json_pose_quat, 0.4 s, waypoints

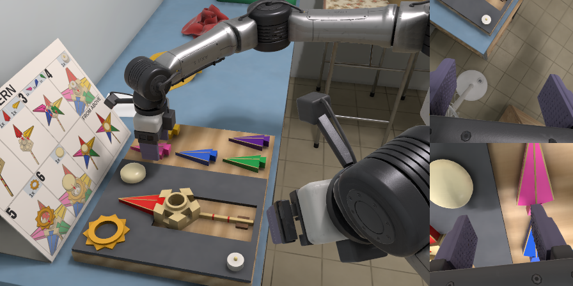R 656 -139 94, 0 0 -100, -17 -99 0, 63. L 391 290 349, 14 -56 -82, -97 -25 0, 94. Base. Camera 500 608 713, 2 -77 -63, -100 -3 0
{"right": {"position": [0.656, -0.139, 0.094], "rotation": [0.001, 0.997, -0.083, 0.002], "gripper": 0.063}, "left": {"position": [0.391, 0.290, 0.349], "rotation": [0.185, 0.753, -0.586, 0.237], "gripper": 0.094}, "base": [0.000, 0.000, 0.000]}

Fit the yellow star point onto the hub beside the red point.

{"right": {"position": [0.654, -0.265, 0.087], "rotation": [0.001, 0.997, -0.075, -0.001]}}
